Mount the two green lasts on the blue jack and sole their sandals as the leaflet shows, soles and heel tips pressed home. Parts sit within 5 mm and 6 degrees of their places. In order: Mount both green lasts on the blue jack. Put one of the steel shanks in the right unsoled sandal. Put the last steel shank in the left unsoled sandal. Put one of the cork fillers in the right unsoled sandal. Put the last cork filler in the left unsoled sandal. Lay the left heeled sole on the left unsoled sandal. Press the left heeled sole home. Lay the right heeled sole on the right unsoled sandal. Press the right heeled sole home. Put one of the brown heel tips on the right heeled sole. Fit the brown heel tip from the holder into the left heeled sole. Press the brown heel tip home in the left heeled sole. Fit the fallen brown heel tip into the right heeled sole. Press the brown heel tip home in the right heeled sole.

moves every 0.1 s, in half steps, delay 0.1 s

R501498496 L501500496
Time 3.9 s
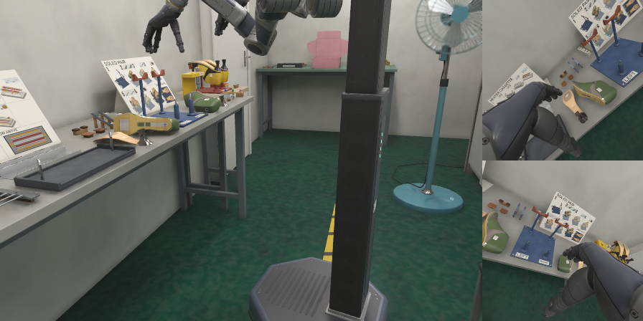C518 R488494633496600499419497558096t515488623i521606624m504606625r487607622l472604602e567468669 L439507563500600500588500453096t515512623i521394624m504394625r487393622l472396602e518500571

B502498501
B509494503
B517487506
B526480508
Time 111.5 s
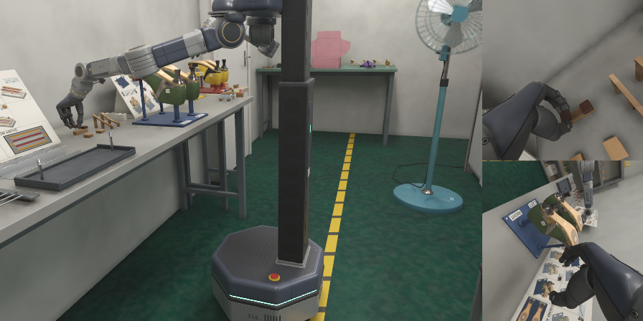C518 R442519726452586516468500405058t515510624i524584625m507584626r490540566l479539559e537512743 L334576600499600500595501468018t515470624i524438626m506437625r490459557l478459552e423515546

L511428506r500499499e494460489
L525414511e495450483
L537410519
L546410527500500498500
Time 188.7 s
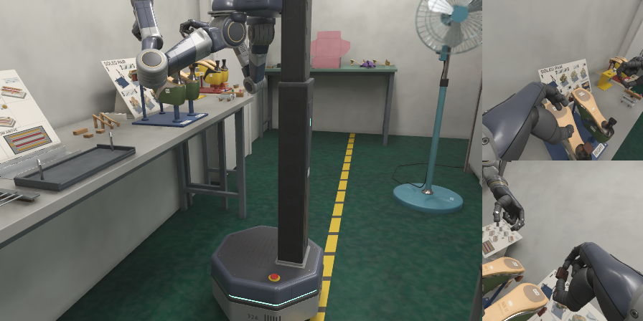C518 R434499688429565471440424475010t517529607i518563608m506545563r490543556l478542551e517556715 L416499629537571560578511438036t515479624i524428626m506428625r490460566l478461559e434521529

R490494464486490520500 L489494518523510474500
R492494466486490520500 L491494519521510473500
R492494466488488522500 L490494521521510471500
R490494466488488522500 L490494521523510472500
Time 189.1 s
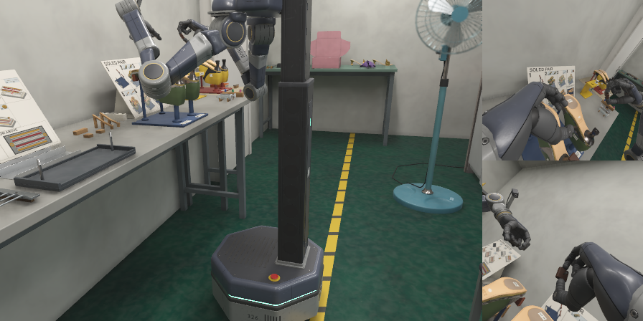C518 R432497679424550459455413479010t517529607i518563608m506545563r490543556l478542551e517562703 L414497634555550567575505434036t515479624i524428626m506428625r490460566l478461559e434529535

R490494466486490520500 L490496521523508472500
R490494466486490520500 L490496521523508474500e505528527
R492494464488488522500 L492496521523510474500
R492494464488488522500 L496496522521508473500
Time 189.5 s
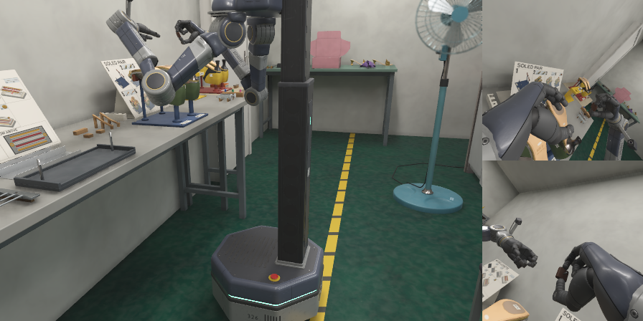C518 R429495672421533449471406484010t517529607i518563608m506545563r490543556l478542551e518566693 L411495638568525569571502430036t515479624i524428626m506428625r490460566l478461559e435536542

R490494464486488520500 L502496525518508477500
R490494464486490520500 L511496528515506482500
R490494466488490522500 L523496533511504486500
R490494466488490522500 L538496537506502491500
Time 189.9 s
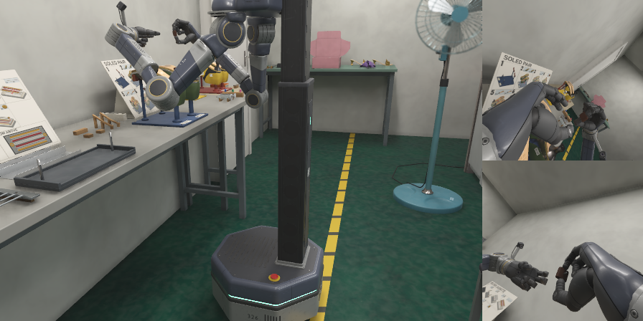C518 R427494663422515439487401492010t517529607i518563608m506545563r490543556l478542551e519568686 L411493644575503567567500425036t515479624i524428626m506428625r490460566l478461559e436542549

R490496468489490518500 L546496539
R496498479492494511500 L532498524
hold
R502498498 L502500500
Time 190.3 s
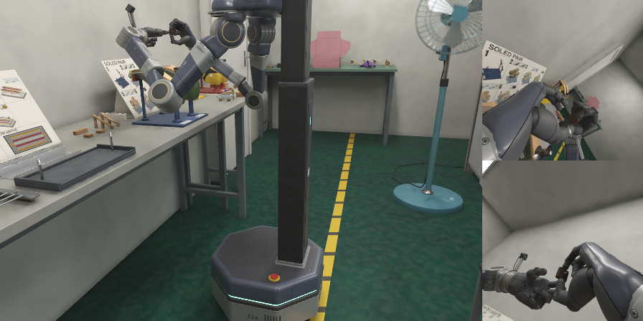C518 R424492657425501434500400499010t517529607i518563608m506545563r490543556l478542551e518569684 L419493651575498566566499425036t515479624i524428626m506428625r490460566l478461559e437545552

hold
R502498500
hold
R504498501 L502498500
